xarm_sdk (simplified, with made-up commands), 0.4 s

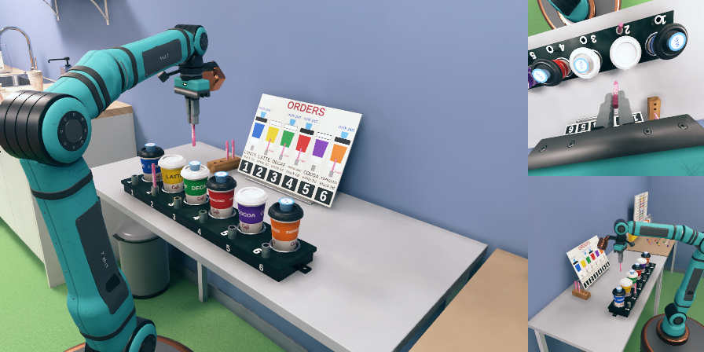R 341 321 261, 0 0 -100, -39 92 0, 9. Base. Camera 60 -871 572, 37 85 -37, 92 -39 2
arm.set_servo_cartesian([340.5, 320.9, 260.6, 179.8, 0.1, -156.9])
arm.set_gripper_position(71)
base.move(0.0, 0.0, 0.0)

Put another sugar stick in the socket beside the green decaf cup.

arm.set_servo_cartesian([272.7, 223.2, 260.5, 180.0, 0.0, -156.9])
arm.set_gripper_position(50)
base.move(-0.1, 0.1, 0.0)
